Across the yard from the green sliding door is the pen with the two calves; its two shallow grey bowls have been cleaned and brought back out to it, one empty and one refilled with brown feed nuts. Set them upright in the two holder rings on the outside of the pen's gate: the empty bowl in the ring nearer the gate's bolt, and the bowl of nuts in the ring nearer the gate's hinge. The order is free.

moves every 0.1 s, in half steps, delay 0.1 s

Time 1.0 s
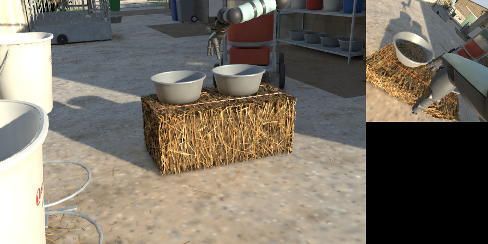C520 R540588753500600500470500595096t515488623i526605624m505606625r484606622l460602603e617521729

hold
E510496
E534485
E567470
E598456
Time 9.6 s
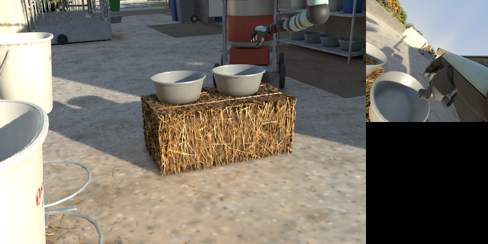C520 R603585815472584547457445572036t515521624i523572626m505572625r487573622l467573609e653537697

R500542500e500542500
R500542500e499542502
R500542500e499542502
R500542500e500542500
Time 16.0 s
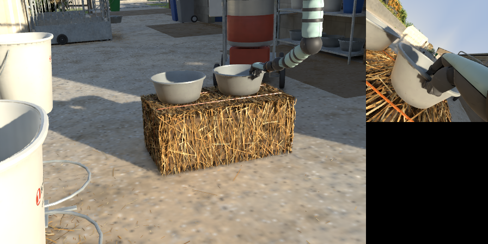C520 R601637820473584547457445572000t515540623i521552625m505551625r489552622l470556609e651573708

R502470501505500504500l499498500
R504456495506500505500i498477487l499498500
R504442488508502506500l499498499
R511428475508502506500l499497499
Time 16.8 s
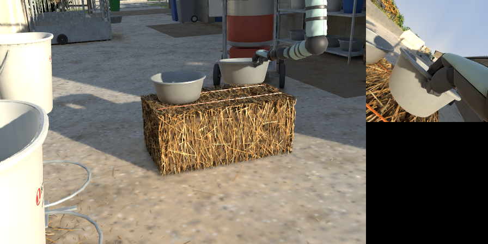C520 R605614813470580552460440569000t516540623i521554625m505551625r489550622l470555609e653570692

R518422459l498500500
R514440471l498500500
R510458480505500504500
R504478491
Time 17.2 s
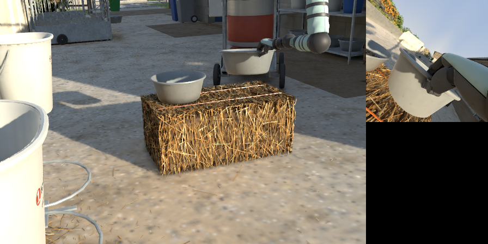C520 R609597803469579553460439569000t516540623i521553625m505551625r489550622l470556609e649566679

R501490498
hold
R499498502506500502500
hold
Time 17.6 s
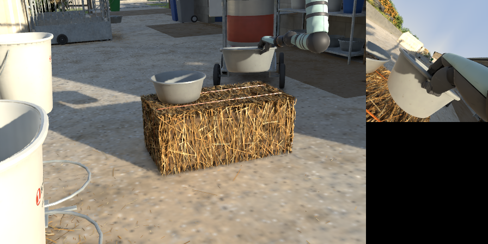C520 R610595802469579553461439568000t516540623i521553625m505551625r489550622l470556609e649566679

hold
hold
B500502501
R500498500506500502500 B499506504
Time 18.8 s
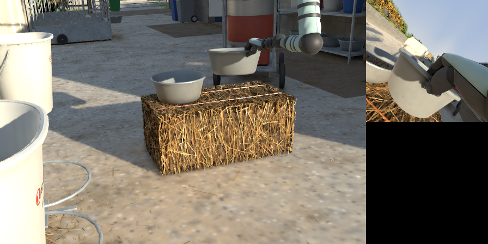C520 R583596785463578551454437563000t516540623i521553625m505551625r489550622l470556609e633566664

B485550534
B484553537
B482556540
B481559542
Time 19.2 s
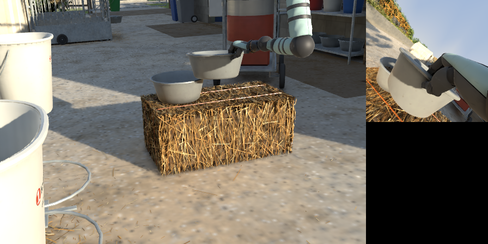C520 R556596764458578547448437558000t516540623i521553625m505550625r489550622l470556609e619566648

B480562543
Rt505537479i498473486 B480565544
B479566546
B478567547
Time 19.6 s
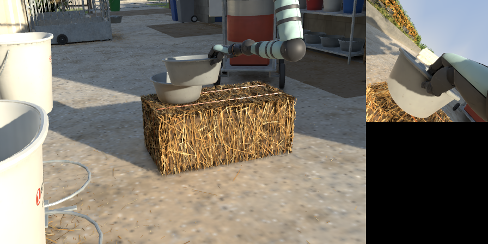C520 R531596737453578541441437551000t516540623i521553625m505550625r489550622l470556609e608566633

B478568548
B478569548
B478570548
B478569548
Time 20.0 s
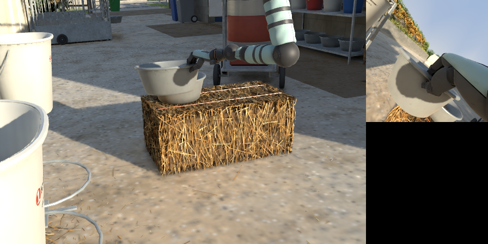C520 R500596696446578533434437541000t516540623i521553625m505550625r489550622l470556609e592566602

B478568548
B478567547
B479566546
B480564545
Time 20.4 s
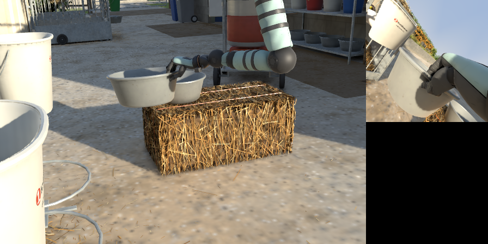C520 R482596660443578526429437532000t516540623i521553625m505550625r489550622l470556609e586566583

B481562543
B481559541
B482556539
B484553536
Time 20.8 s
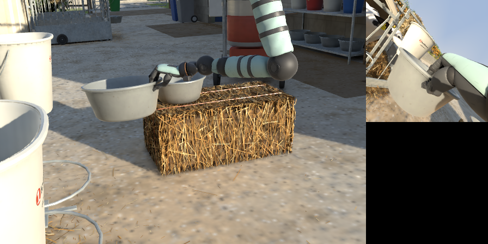C520 R467596621440578518426437522000t516540623i521553625m505550625r489550622l470556609e581566558

B485550534
B486546532
B488541529
B489537525
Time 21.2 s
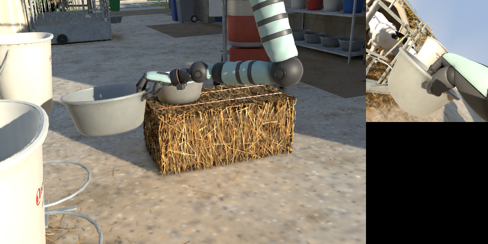C520 R459596584438578511423437513000t516540623i521553625m505550625r489550622l470556609e579566534

B490532522
B492527519
B494522516
B495517512
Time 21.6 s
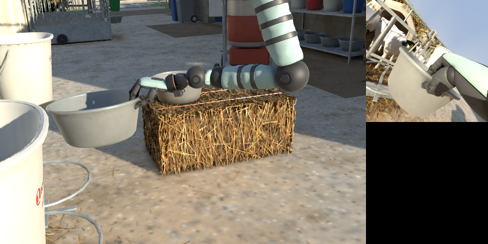C520 R456596566437578507423437509000t516540623i521553625m505550625r489550622l470556609e579566525

B497512508
Rt504536480i498473485 B499507504
hold
hold
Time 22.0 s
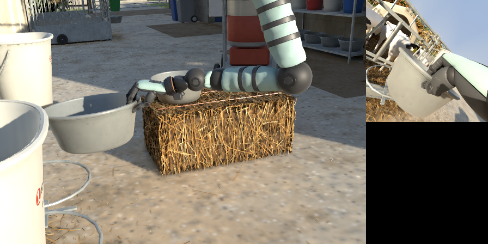C520 R455596558437578505423437506000t516539623i521553625m505550625r489550622l470556609e580566520

hold
hold
hold
hold
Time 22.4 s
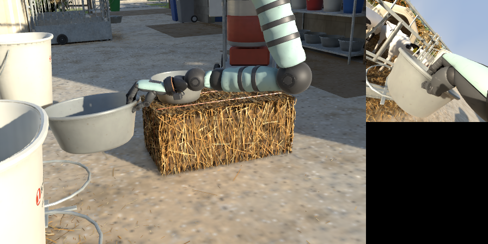C520 R455596558437578505423437506000t515539623i521553625m505550625r489550622l470556609e580566520

hold
R486504496502498504500
R470510489502496504500
R450518483500492504500
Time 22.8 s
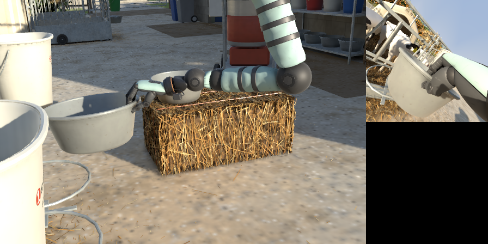C520 R453597557437578505422437506000t515539623i521553625m505550625r489550622l470556609e579567523

R435526476500490504500
R421530472502488504500
R415534468502486504500
R411536466500486504500
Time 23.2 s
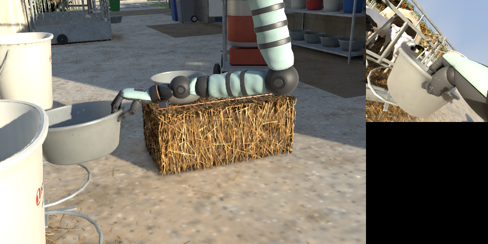C520 R438603551437578500422437499000t515539623i521553625m505550625r489550622l470556609e567571534

R413536466500486504500
R415540468502486504500
R421546472502486504500
R439552478500488504500
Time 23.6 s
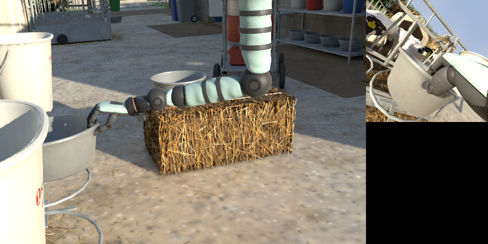C520 R421611545437578494423437492000t515539623i521553625m505550625r489550622l470556609e553573540

R458558485
R478564491500498504500
R490568496
R496568498
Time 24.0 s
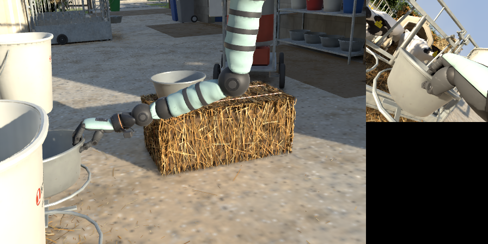C520 R411627540438578490423437487000t515539623i521553625m505550625r489550622l470556609e536572544

R500564500
R500552500500500502500
R500540500502500498500
R498530500502500494500
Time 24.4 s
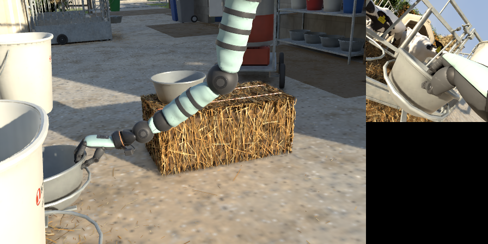C520 R411639540438578490423437488000t515539623i521553625m505550625r489550622l470556609e530571545

R498526500502500492500
R498524500502500490500
R498520500502500492500
R498510500500500496500
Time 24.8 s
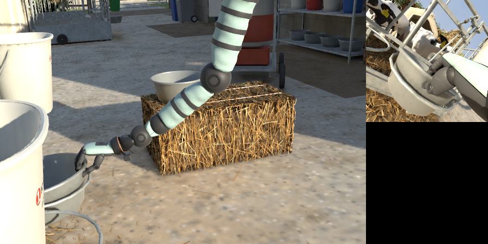C520 R411646540445583492418444486000t515540623i521552625m505550625r489550622l470556609e525569546

hold
hold
hold
hold
R500500500
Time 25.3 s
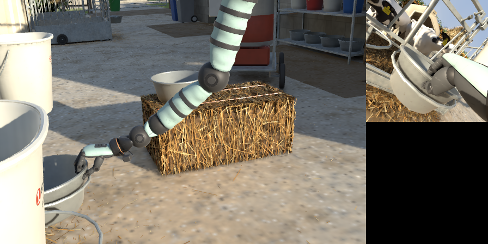C520 R411648540447584492417446486000t515540623i521552625m505550625r489550622l470556609e524569546

hold
R500500500
hold
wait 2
R500498500500500498500t502519492i499486493m500493496r500498499
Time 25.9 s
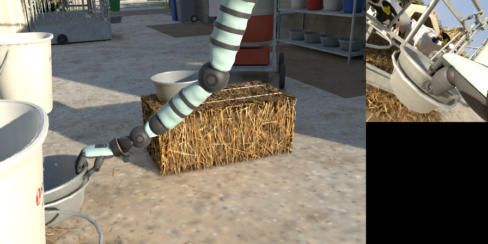C520 R411648540447584492417446486000t515540623i521552625m505550625r489550622l470556609e524569546

R500496500t500501500i500499500m500499500r500499500
R502494500t500499500i500501500m500501500r500501500l500501500
R504494500t500501500
R504494500t500501499
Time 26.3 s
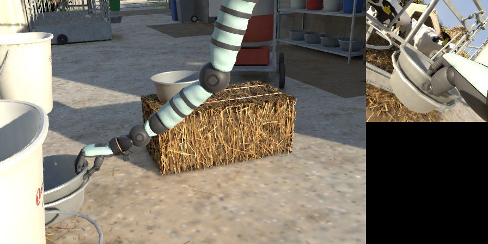C520 R411647540448585492416447486001t515537624i521554625m505552626r489551622l470556609e525569546

R502492500r500501500l500501500
R504480500t500499499i500504500m500504500r500504500l499504500
R506466502t500494499i501508500m500510500r499508500l498508500
R512454506498502500500t500490500i501511500m500513500r499513500l498508501
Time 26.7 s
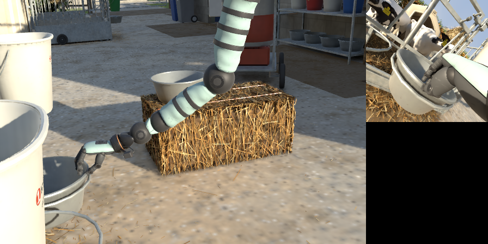C520 R412643541447585492416447486007t515534623i521557625m505556625r489555622l469561609e530571545

R516448512496506500500t500488501i501512500m500513500r499509500l498510501
R512460516490516498500t500489501i501512500m500512500r499513500l498511500
R505478520484526496500t500489500i501512500m500512500r499513500l497512500
R501486522480530495500t500489500i501511500m500512500r499514500l497513500
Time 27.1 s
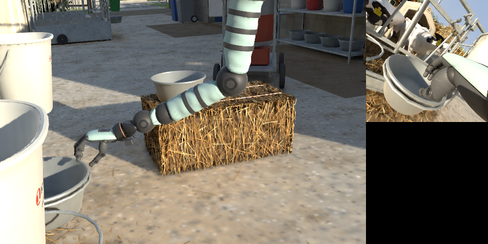C520 R415634544448585491415448500037t515520624i523572625m505572625r487571622l466574609e539572543

R501490526480530495500t500490500i501510500m500510500r499511500l498508500
R503490528482530496500t500495500l499505500
R503490528482532496500l500501500
R501490528480532495500
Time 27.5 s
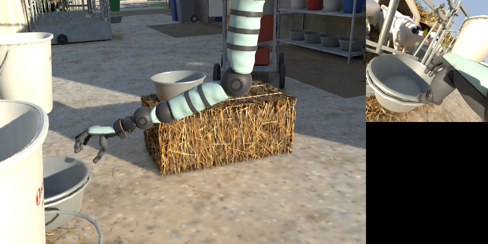C520 R415632549449585491416452524055t515512624i524582625m505582625r486581622l464583610e541573542

R501490528480530495500l500499500
R501490530482530496500
R501490528482530496500
R501490526482530496500
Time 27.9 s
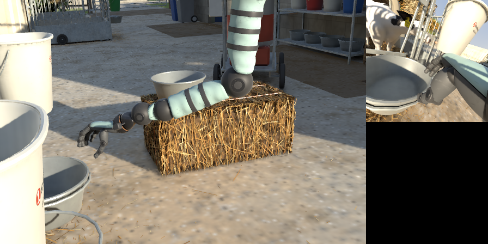C520 R416630556450586490423461550055t515512624i524582625m505582625r486582622l465582610e542573542

R501490528482530496500
R501492528482532496500
R501492530480532493500
R501490528480530493500
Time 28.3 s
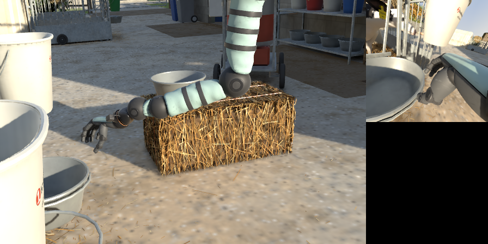C520 R416628563450586488438474574055t515512624i524582625m505582625r486582622l465582610e539572541

R501488530482530496500
R501490528482530496500
R503492528482530496500
R501490530482530496500
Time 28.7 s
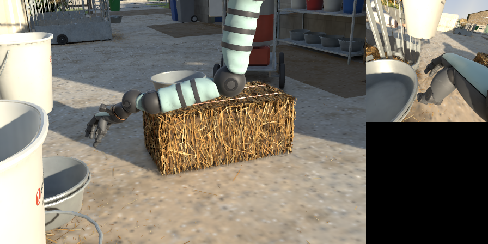C520 R417626568450586487454486588055t515512624i524582625m505582625r486582622l465582610e536572541

R501490530480530493500
R501490528480530493500
R501490528482530496500
R503490528482530496500
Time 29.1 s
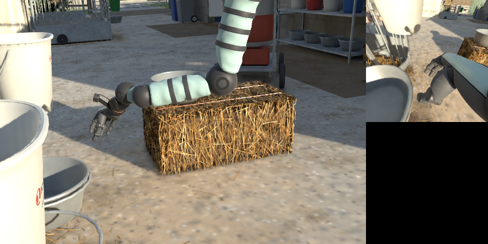C520 R417624574450586486476502597055t515512624i524582625m505582625r486582622l465582610e530571541

R503492530480530493500
R501490530480530493500
R499490530482532496500
R501492528482532496500
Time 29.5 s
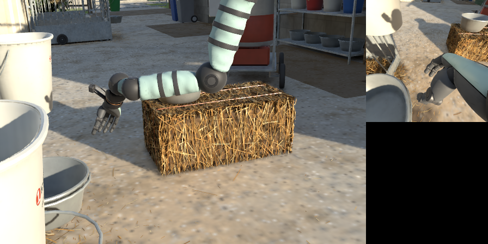C520 R417621582450585485503519598055t515512624i524582625m505582625r486582622l465582610e519568542

R503492528482530494500
R501490530480530493500
R501488530480530495500
R501490528482530496500
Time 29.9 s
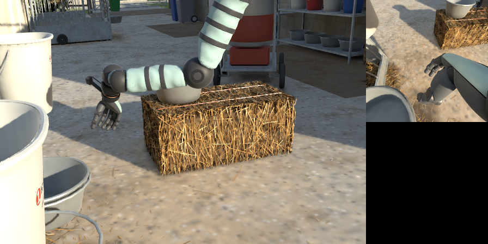C520 R418619588449585484526533591055t515512624i524582625m505582625r486582622l465582610e510564545

R503492528482530494500
R501490528480530493500
R501490530480530495500
R501492528482528496500
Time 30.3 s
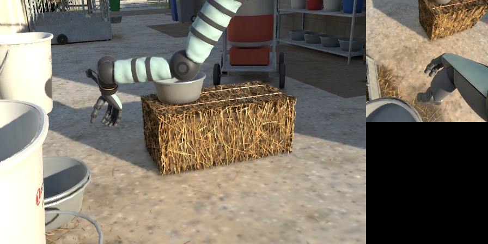C520 R418617594449584484545543579055t515512624i524582625m505582625r486582622l465582610e502559548

R503494524484524496500
R502494516488518496500
R502496512494510496500
R500498504498504498500
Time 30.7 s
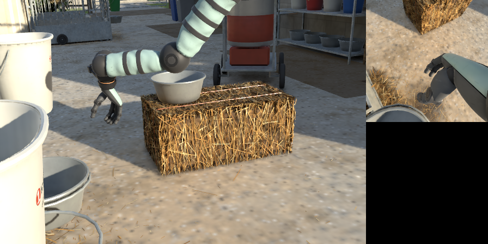C520 R419616598448584483558549565055t515512624i524582625m505582625r486582622l465582610e494554553

R500500500498502500500
hold
hold
hold
B501497499
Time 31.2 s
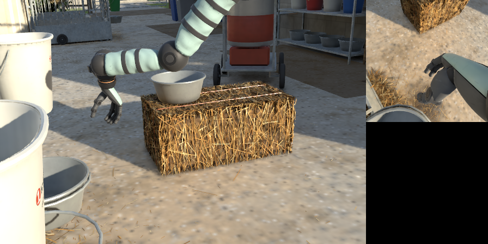C520 R419616598448584483559549564055t515512624i524582625m505582625r486582622l465582610e493553554

B501492497
B502486496
B503481494
B504476492
